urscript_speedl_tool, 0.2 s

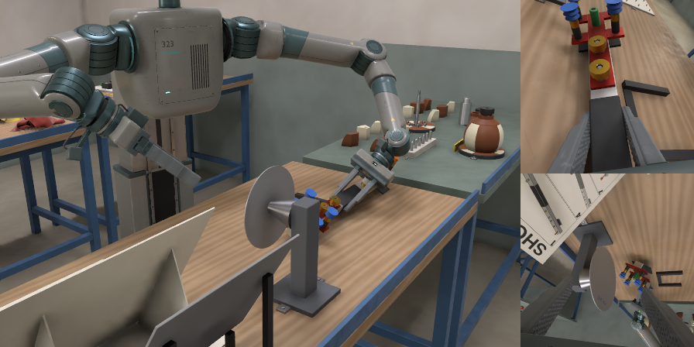R -154 346 987, 68 67 31, -44 3 90, 100. L 232 608 1448, -70 61 -38, -70 -48 53, 43. Base. Camera 648, 0 33 94, 100 1 0

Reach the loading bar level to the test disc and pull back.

speedl(in_tool([0.000, 0.000, 0.000, 0.00, 0.00, 0.00]), a=5) # right
rq_move(55) # right
speedl(in_tool([-0.016, 0.008, 0.014, 0.33, 0.00, 0.38]), a=5) # left
rq_move(190) # left
set_base([0.000, 0.000, 0.00])
